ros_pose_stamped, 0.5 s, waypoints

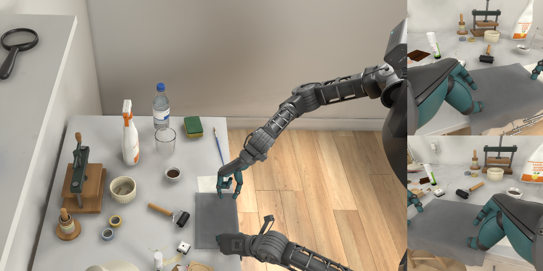R 619 41 783, 3 56 -83, 100 -5 0, 18, tips 15 24 124, 15 70 126, 6 43 74, -10 40 66. L 629 216 782, 0 -56 -83, -100 -1 0, 17, tips 15 -24 124, 15 -70 125, 7 -44 74, -10 -40 66. Base. Camera 799 1005 2061, -6 -70 -71, -100 3 5
right_pose: {position: {x: 0.6191, y: 0.0411, z: 0.7828}, orientation: {x: -0.691, y: -0.661, z: -0.214, w: 0.201}}
right_gripper: {position: 0.0175}
right_thumb: {thumb_x: 0.0148, thumb_y: 0.0239, thumb_z: 0.1241}
right_index: {index_x: 0.0149, index_y: 0.0696, index_z: 0.1256}
right_middle: {middle_x: 0.0064, middle_y: 0.0433, middle_z: 0.0740}
right_ring: {ring_x: -0.0099, ring_y: 0.0399, ring_z: 0.0660}
left_pose: {position: {x: 0.6290, y: 0.2158, z: 0.7815}, orientation: {x: 0.679, y: -0.673, z: 0.209, w: 0.208}}
left_gripper: {position: 0.0175}
left_thumb: {thumb_x: 0.0152, thumb_y: -0.0242, thumb_z: 0.1242}
left_index: {index_x: 0.0151, index_y: -0.0697, index_z: 0.1252}
left_middle: {middle_x: 0.0066, middle_y: -0.0437, middle_z: 0.0738}
left_ring: {ring_x: -0.0101, ring_y: -0.0402, ring_z: 0.0661}
base: {forward: 0.0000, left: 0.0000, turn_left: 0.000}

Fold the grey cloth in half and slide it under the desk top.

right_pose: {position: {x: 0.6157, y: 0.0370, z: 0.7619}, orientation: {x: -0.691, y: -0.661, z: -0.214, w: 0.201}}
right_gripper: {position: 0.0174}
right_thumb: {thumb_x: 0.0147, thumb_y: 0.0236, thumb_z: 0.1244}
right_index: {index_x: 0.0150, index_y: 0.0698, index_z: 0.1257}
right_middle: {middle_x: 0.0064, middle_y: 0.0434, middle_z: 0.0742}
right_ring: {ring_x: -0.0100, ring_y: 0.0405, ring_z: 0.0654}
left_pose: {position: {x: 0.6259, y: 0.2168, z: 0.7617}, orientation: {x: 0.678, y: -0.672, z: 0.210, w: 0.209}}
left_gripper: {position: 0.0176}
left_thumb: {thumb_x: 0.0152, thumb_y: -0.0243, thumb_z: 0.1242}
left_index: {index_x: 0.0149, index_y: -0.0700, index_z: 0.1253}
left_middle: {middle_x: 0.0065, middle_y: -0.0431, middle_z: 0.0736}
left_ring: {ring_x: -0.0101, ring_y: -0.0402, ring_z: 0.0662}
